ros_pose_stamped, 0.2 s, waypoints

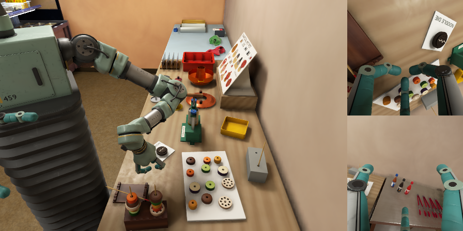R 500 -5 506, 63 77 -7, 76 -63 -14, 142, tips 0 -82 147, 71 41 147, -71 41 147. L 295 344 78, -11 34 -93, -90 37 24, 19, tips 0 18 133, 15 -9 132, -15 -9 132. Base. Camera 886 129 764, -73 38 -57, 48 88 -2
right_pose: {position: {x: 0.5001, y: -0.0054, z: 0.5058}, orientation: {x: -0.681, y: -0.269, z: -0.593, w: 0.334}}
right_gripper: {position: 0.1421}
right_thumb: {thumb_x: 0.0000, thumb_y: -0.0818, thumb_z: 0.1467}
right_index: {index_x: 0.0707, index_y: 0.0408, index_z: 0.1467}
right_middle: {middle_x: -0.0707, middle_y: 0.0408, middle_z: 0.1467}
left_pose: {position: {x: 0.2954, y: 0.3438, z: 0.0783}, orientation: {x: -0.534, y: 0.825, z: 0.176, w: 0.048}}
left_gripper: {position: 0.0194}
left_thumb: {thumb_x: 0.0000, thumb_y: 0.0180, thumb_z: 0.1326}
left_index: {index_x: 0.0151, index_y: -0.0089, index_z: 0.1321}
left_middle: {middle_x: -0.0150, middle_y: -0.0092, middle_z: 0.1323}
base: {forward: 0.0000, left: 0.0000, turn_left: 0.000}

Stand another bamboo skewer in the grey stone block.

right_pose: {position: {x: 0.5000, y: -0.0054, z: 0.5058}, orientation: {x: -0.681, y: -0.269, z: -0.594, w: 0.334}}
left_pose: {position: {x: 0.2973, y: 0.2890, z: 0.0835}, orientation: {x: -0.623, y: 0.768, z: 0.142, w: 0.037}}
left_gripper: {position: 0.0197}
left_thumb: {thumb_x: 0.0000, thumb_y: 0.0181, thumb_z: 0.1327}
left_index: {index_x: 0.0154, index_y: -0.0090, index_z: 0.1323}
left_middle: {middle_x: -0.0152, middle_y: -0.0094, middle_z: 0.1324}
base: {forward: 0.0000, left: -0.0002, turn_left: 0.000}
